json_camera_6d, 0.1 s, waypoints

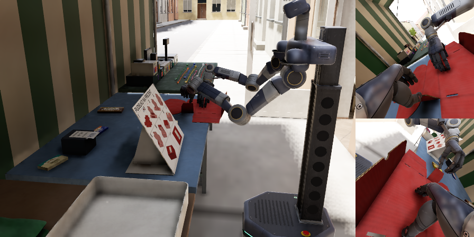R 188 -97 2151, -2 96 29, -32 27 -91, 96, tips 14 -13 122, 21 105 125, 3 106 125, -13 107 122, -28 105 102. L 71 -117 1957, -9 70 71, 17 71 -68, 28, tips 16 -27 124, 21 -70 125, 4 -70 125, -12 -71 122, -28 -72 109. Base. Camera 1398, -1 -95 -31
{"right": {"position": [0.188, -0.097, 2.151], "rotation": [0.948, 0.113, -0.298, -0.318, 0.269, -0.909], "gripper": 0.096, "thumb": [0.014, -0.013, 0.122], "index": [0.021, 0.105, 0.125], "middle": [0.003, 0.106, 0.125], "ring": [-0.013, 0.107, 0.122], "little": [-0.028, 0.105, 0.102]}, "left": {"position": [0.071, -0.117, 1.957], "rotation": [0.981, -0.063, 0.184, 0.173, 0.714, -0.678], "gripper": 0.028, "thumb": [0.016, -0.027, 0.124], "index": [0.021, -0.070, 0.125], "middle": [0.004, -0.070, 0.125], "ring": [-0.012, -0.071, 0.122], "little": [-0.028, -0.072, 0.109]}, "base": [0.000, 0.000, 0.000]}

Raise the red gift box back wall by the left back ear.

{"right": {"position": [0.188, -0.079, 2.157], "rotation": [0.944, 0.093, -0.317, -0.331, 0.296, -0.896], "gripper": 0.089, "thumb": [0.015, -0.007, 0.123], "index": [0.021, 0.106, 0.124], "middle": [0.003, 0.105, 0.127], "ring": [-0.013, 0.107, 0.122], "little": [-0.028, 0.105, 0.102]}, "left": {"position": [0.076, -0.135, 2.000], "rotation": [0.978, -0.073, 0.197, 0.190, 0.710, -0.678], "gripper": 0.022, "thumb": [0.017, -0.032, 0.123], "index": [0.021, -0.069, 0.125], "middle": [0.004, -0.070, 0.125], "ring": [-0.012, -0.070, 0.122], "little": [-0.027, -0.072, 0.109]}, "base": [0.000, 0.000, -0.001]}
